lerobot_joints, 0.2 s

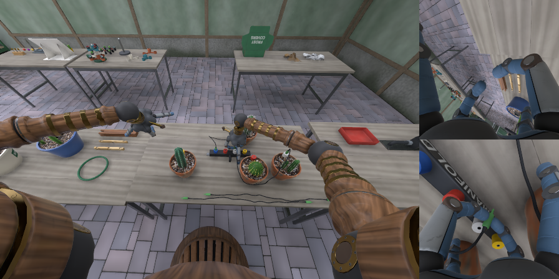R joints 36 64 -98 82 65 -79 131, 721 -159 47, 0 0 -100, 16 -99 0, 8, tips 0 -13 162, 117 0 176, 1 14 161, -120 0 175. L joints 70 90 -103 125 46 -68 97, 698 376 299, 57 13 -81, -69 -48 -55, 25, tips 0 22 163, 144 0 159, 0 -23 163, -140 0 163. Torso joints 449. Base. Camera 115 4 888, 63 2 -77, 3 -100 0
{"right_j1.pos": 36.1, "right_j2.pos": 63.9, "right_j3.pos": -97.6, "right_j4.pos": 81.7, "right_j5.pos": 64.6, "right_j6.pos": -79.4, "right_j7.pos": 130.8, "right_grip.pos": 4, "right_thumb_x.pos": 0.0, "right_thumb_y.pos": -13.4, "right_thumb_z.pos": 162.1, "right_index_x.pos": 116.9, "right_index_y.pos": 0.0, "right_index_z.pos": 176.4, "right_middle_x.pos": 1.5, "right_middle_y.pos": 13.7, "right_middle_z.pos": 161.2, "right_ring_x.pos": -120.0, "right_ring_y.pos": -0.1, "right_ring_z.pos": 175.2, "left_j1.pos": 70.4, "left_j2.pos": 89.6, "left_j3.pos": -103.3, "left_j4.pos": 124.9, "left_j5.pos": 46.4, "left_j6.pos": -68.5, "left_j7.pos": 96.5, "left_grip.pos": 13, "left_thumb_x.pos": 0.0, "left_thumb_y.pos": 22.3, "left_thumb_z.pos": 162.8, "left_index_x.pos": 144.0, "left_index_y.pos": 0.0, "left_index_z.pos": 159.5, "left_middle_x.pos": -0.5, "left_middle_y.pos": -22.8, "left_middle_z.pos": 163.2, "left_ring_x.pos": -140.0, "left_ring_y.pos": -0.2, "left_ring_z.pos": 162.7, "t1.pos": 449.1, "forward.pos": 0.0, "left.pos": 0.0, "turn_left.pos": 0.0}

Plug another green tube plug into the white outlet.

{"right_j1.pos": 36.4, "right_j2.pos": 65.4, "right_j3.pos": -97.3, "right_j4.pos": 83.1, "right_j5.pos": 65.8, "right_j6.pos": -80.3, "right_j7.pos": 131.5, "right_grip.pos": 0, "right_thumb_x.pos": 0.0, "right_thumb_y.pos": 3.5, "right_thumb_z.pos": 147.1, "right_index_x.pos": 116.5, "right_index_y.pos": 0.0, "right_index_z.pos": 176.6, "right_middle_x.pos": 0.0, "right_middle_y.pos": -11.2, "right_middle_z.pos": 139.7, "right_ring_x.pos": -115.9, "right_ring_y.pos": -0.1, "right_ring_z.pos": 177.2, "left_j1.pos": 70.4, "left_j2.pos": 89.5, "left_j3.pos": -103.4, "left_j4.pos": 124.9, "left_j5.pos": 46.3, "left_j6.pos": -68.5, "left_j7.pos": 96.5, "left_grip.pos": 13, "left_thumb_x.pos": 0.0, "left_thumb_y.pos": 22.2, "left_thumb_z.pos": 162.9, "left_index_x.pos": 146.3, "left_index_y.pos": 0.0, "left_index_z.pos": 157.2, "left_middle_x.pos": -0.2, "left_middle_y.pos": -23.2, "left_middle_z.pos": 163.3, "left_ring_x.pos": -144.8, "left_ring_y.pos": -0.2, "left_ring_z.pos": 157.9, "t1.pos": 449.6, "forward.pos": 0.0, "left.pos": 0.1, "turn_left.pos": 0.0}
